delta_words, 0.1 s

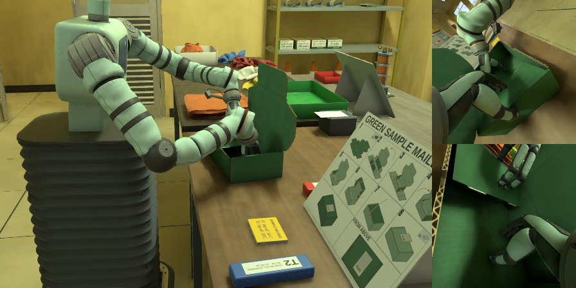R 112 549 1276, 1 100 1, 49 -1 87, 44, tips 13 11 104, 18 67 105, 3 68 105. L 61 489 1406, 0 100 0, -30 0 96, 52, tips 13 -9 105, 18 -72 105, 4 -75 105. Base. Camera 564, 0 35 94, 100 0 0

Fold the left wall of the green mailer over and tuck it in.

R left 1 down 8 near 2 tipaway 0 open 1t501499501i501501500m500500501 L right 1 down 10 near 1 tipaway 0 close 42t502472494i499522497m500512499 B500500500
